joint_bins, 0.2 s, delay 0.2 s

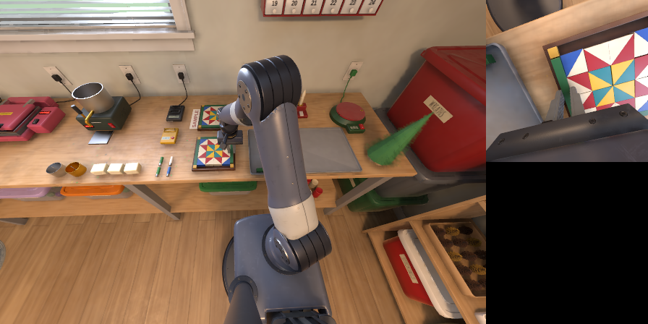R joints -23 45 86 0 49 24, 494 185 42, 0 0 -100, 1 100 0, 15. Torso joints 535. Base. Camera 11 151 687, 54 -3 -84, -5 -100 0

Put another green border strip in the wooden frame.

128 128 128 128 128 128 28 128 128 128 128
